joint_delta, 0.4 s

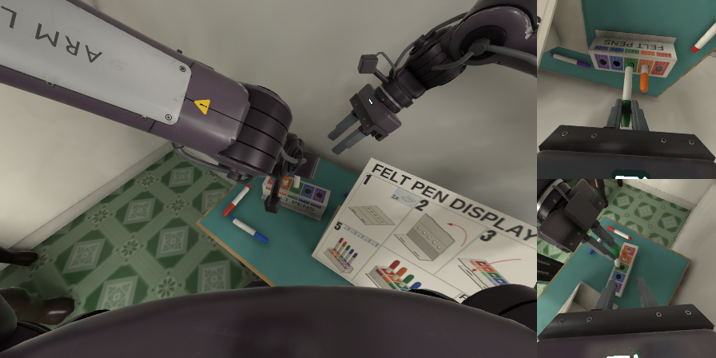R joints 136 64 -119 112 -65 43 61, 448 -186 230, 2 54 -84, 100 -4 0, 38. L joints 145 6 -118 124 -38 -6 3, 422 -96 181, 52 -37 -77, 49 87 -8, 16. Torso joints 583. Base. Camera 128 -6 535, 59 -3 -81, -6 -100 0

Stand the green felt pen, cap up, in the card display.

L498476486518514414453484 B500500500
